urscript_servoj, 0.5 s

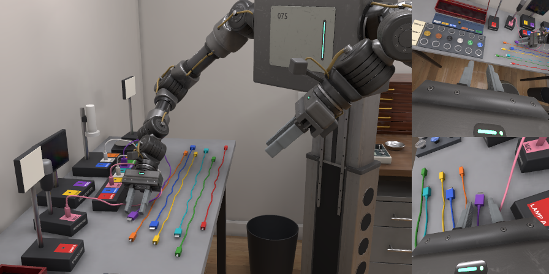R joints 22 49 -59 95 -10 -14 -129, 531 -254 19, 63 48 -61, 60 -80 0, 34. L joints 60 60 -40 120 -72 -4 -89, 538 271 347, 46 -55 -70, -77 -64 0, 30. Torso joints 864. Base. Camera 1148 803 625, -61 -73 -31, -76 65 -2
servoj([0.3843, 0.8567, -1.0378, 1.6556, -0.1669, -0.2495, -2.2586]) # right
rq_move(177) # right
servoj([1.0411, 1.0407, -0.7014, 2.0876, -1.2528, -0.0717, -1.5483]) # left
rq_move(186) # left
set_torso([0.864])
set_base([0.000, 0.000, 0.0000])

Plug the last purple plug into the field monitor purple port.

servoj([0.3837, 0.7959, -1.0175, 1.7317, -0.1636, -0.5636, -2.1428]) # right
set_base([0.000, 0.000, 0.0005])
